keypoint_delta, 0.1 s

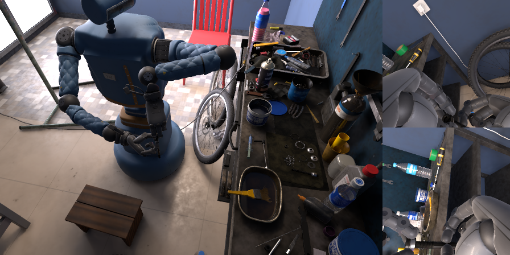R -135 792 594, 95 -22 23, 31 43 -85, 0, tips 17 36 108, 24 52 109, 6 45 63, -14 43 56. L -142 733 595, -1 100 0, -30 0 95, 9, tips 17 -33 123, 25 -59 125, 6 -59 124, -14 -43 57. Camera 876, 0 76 65, 100 0 0

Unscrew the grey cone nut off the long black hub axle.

R500500500500500499500500499t506516493i499481482m500500500r500500500 L499500499496501487507501514t501493498i500505499m500504498r500500500
